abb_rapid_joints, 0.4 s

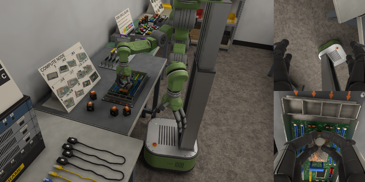R joints -51 13 47 37 139 121 -164, 399 201 71, 0 0 -100, 99 -10 0, 5, tips 19 -10 147, 18 11 147, -18 11 146, -18 -10 147. L joints 85 -16 80 52 67 -156 126, 115 607 179, 0 0 -100, 81 -58 0, 126, tips 18 74 147, 18 -74 147, -18 -74 147, -18 74 147. Torso joints 750. Base. Camera 197 1362 863, 8 -81 -58, -99 -13 4
T_ROB_R: MoveAbsJ [-51.3,13.3,46.8,37.4,138.8,120.6,-164.2], vmax, fine, tool0;
T_ROB_R: g_MoveTo 4.8;
T_ROB_R: Set_thumb [18.8,-9.9,146.8];
T_ROB_R: Set_index [18.4,10.9,146.6];
T_ROB_R: Set_middle [-18.4,11.0,146.5];
T_ROB_R: Set_ring [-18.4,-10.5,146.7];
T_ROB_L: MoveAbsJ [85.4,-16.4,79.8,52.4,67.4,-156.3,126.3], vmax, fine, tool0;
T_ROB_L: g_MoveTo 126.1;
T_ROB_L: Set_thumb [18.4,74.0,146.6];
T_ROB_L: Set_index [18.4,-74.1,146.5];
T_ROB_L: Set_middle [-18.4,-74.1,146.5];
T_ROB_L: Set_ring [-18.4,74.1,146.5];
Set_torso [749.5];
Set_base [0.0,0.0,0.0];

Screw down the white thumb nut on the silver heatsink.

T_ROB_R: MoveAbsJ [-51.1,14.0,44.6,39.5,138.3,121.7,-149.1], vmax, fine, tool0;
T_ROB_R: g_MoveTo 0.0;
T_ROB_R: Set_thumb [18.8,-6.3,145.9];
T_ROB_R: Set_index [18.4,7.1,145.9];
T_ROB_R: Set_middle [-18.4,7.5,145.6];
T_ROB_R: Set_ring [-18.4,-6.0,145.8];
Set_base [-0.2,-0.1,0.0];
